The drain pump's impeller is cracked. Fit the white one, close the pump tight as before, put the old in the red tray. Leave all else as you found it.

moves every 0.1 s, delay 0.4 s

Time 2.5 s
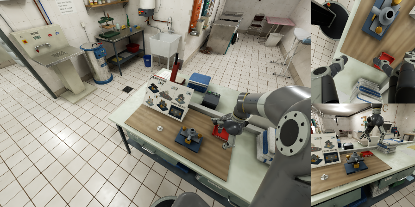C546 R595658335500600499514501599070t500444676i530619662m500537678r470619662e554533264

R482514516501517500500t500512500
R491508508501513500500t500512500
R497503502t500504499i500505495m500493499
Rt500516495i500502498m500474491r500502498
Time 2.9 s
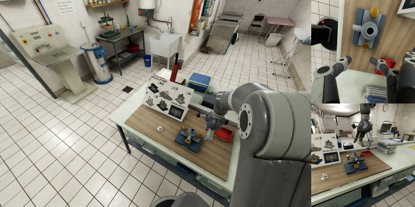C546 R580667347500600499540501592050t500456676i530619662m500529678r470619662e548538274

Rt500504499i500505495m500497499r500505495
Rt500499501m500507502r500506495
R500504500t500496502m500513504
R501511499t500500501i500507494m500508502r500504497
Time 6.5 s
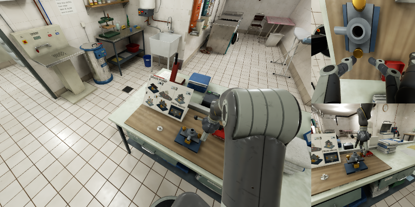C546 R582683348499600500553500585032t500471676i530625657m500526678r470625657e548547286

R482501517t500499500m500490498
R506499529t500499500m500487498e499517520
R523500525m500494499e506515518
R522502503m500500499
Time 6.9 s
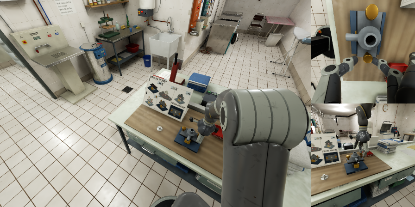C546 R572683348500600500553500585039t500473676i530625657m500535680r470625657e543544282

R522499489m500502500
R529500488t500506499
R520500484t500509498
R495500471t500511497
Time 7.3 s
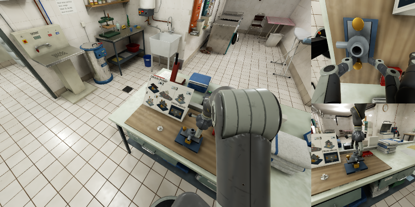C546 R575683356499600499553501585032t500468677i530625657m500523678r470625657e544549288

R477500474t500505498
R478499496500500499500t500501500m500501500
R481500512t500498501
R474501514t500498501m500495499
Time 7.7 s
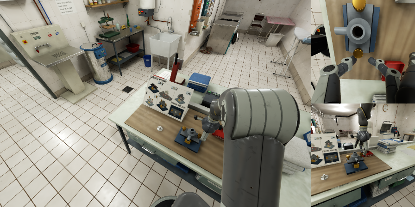C546 R581683349499600500553500585031t500471676i530625657m500525678r470625657e547547286

R482501517m500491498
R506500528m500488498
R524500525m500494499
R523501503m500499500
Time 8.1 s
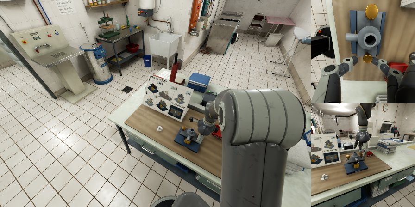C546 R573683347500600500553499585038t500473676i530625657m500534679r470625657e544544282

R521499489m500502500
R528500488t500507499m500502501
R520501484t500509498
R495500471t500511497
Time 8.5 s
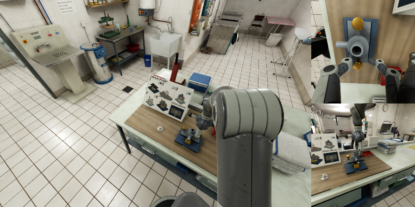C546 R575683356499600499553501585033t500467677i530625657m500524677r470625657e545548288

R477499475t500505499
R477498496t500501500e486498497
R481501511t500498500
R474502514t500498500m500495498
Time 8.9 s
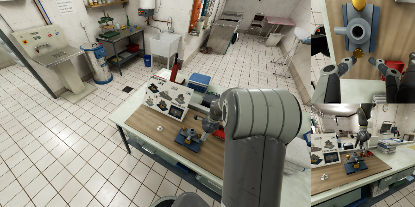C546 R582683349500600500553500585032t500471676i530625657m500526678r470625657e548546286

R478501511m500491497
R496500514m500488497
R509500514m500491498
R508501508m500498500
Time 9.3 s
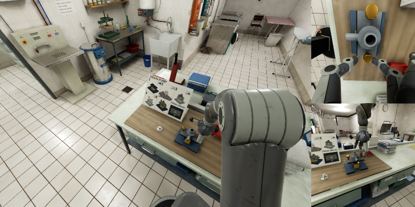C546 R573683347500600501553499585038t500473675i530625657m500534680r470625657e543544282

Rm500502501
hold
hold
R504500506
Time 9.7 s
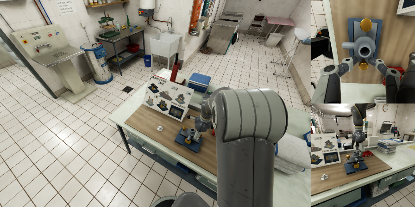C546 R572683353500600500553500585028t500472675i530625657m500523677r470625657e543547286

R509500515
R513500510
R515500495
R522500487t500503500
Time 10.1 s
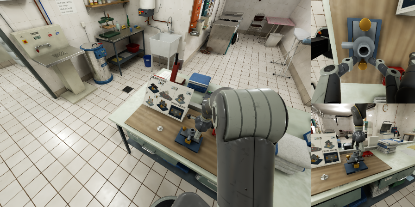C546 R573683354500600500553500585031t500472675i530625657m500525678r470625657e544547287

R530500488t500506500
R519500484t500510499
R494500471t500512498
R477500474t500506499
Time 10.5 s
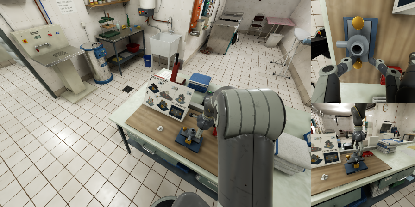C546 R577682355500600499553501585036t500466676i530625657m500526678r470625657e546548288

R478499496t500500499
R481500511t500498500
R474501513m500495499
R482501517m500491498
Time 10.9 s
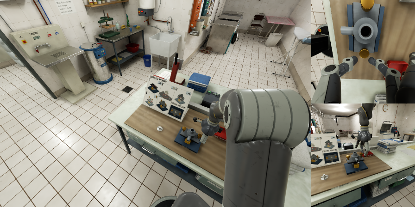C546 R579683345500600500553500585029t500473676i530625657m500526678r470625657e548544283

R506500529m500488497
R523500525e507514518
R522501503m500499500e507504505
R522500489m500502501
